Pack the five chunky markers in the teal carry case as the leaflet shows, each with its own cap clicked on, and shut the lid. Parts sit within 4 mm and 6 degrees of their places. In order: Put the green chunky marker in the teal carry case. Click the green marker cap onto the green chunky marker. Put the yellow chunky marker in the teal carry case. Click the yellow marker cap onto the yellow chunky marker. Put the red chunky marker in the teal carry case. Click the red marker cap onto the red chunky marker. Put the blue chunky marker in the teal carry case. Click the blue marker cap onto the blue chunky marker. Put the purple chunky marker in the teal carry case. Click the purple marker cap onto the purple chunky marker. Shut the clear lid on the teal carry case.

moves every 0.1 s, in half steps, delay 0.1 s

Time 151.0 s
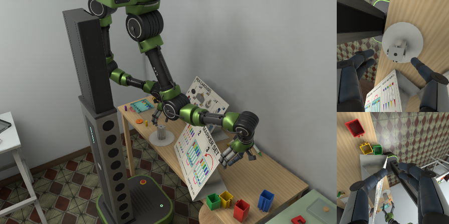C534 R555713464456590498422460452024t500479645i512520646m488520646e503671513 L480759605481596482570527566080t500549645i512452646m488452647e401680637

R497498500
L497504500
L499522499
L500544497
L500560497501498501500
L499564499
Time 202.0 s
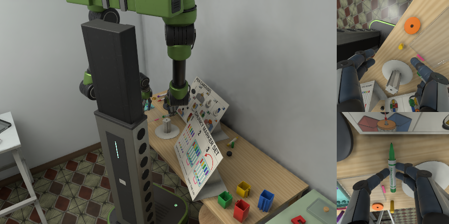C534 R495779656500600500546500411010t500485645i512513646m488512646e507687562 L453759639489596476540527588079t500549645i512452647m488453647e390682579

hold
R499500498
hold
R499502498
R497512499500502500500
R496524500500504500500
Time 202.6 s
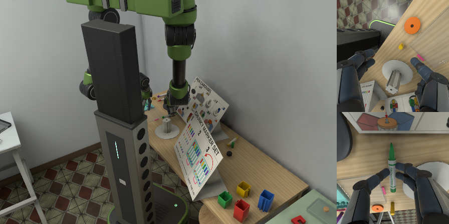C534 R495780656500600500547500411010t500485645i512513646m488512646e507687563 L453759639489596476540527588079t500549645i512452647m488453647e390682579

R496532502
R497534499
R500528500
R499522498
hold
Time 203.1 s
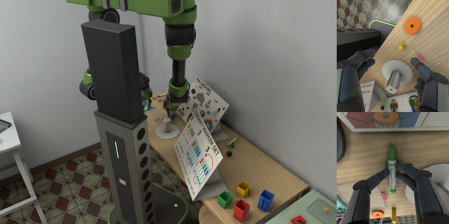C534 R494786657500600500545500411010t500485645i512513646m488512646e507686567 L453759639489596476540527588079t500549645i512452647m488453647e390682579

hold
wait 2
Rt500509497i500492497m500492497 Lt500496500i500504500m500504500
Rt500503499i500497499m500497499 Lt500488500i500512500m500512500
Rt500499500i500501500m500501500 Lt500488500
Rt500498500i500502500m500502500 Lt500488500i500512500m500512500
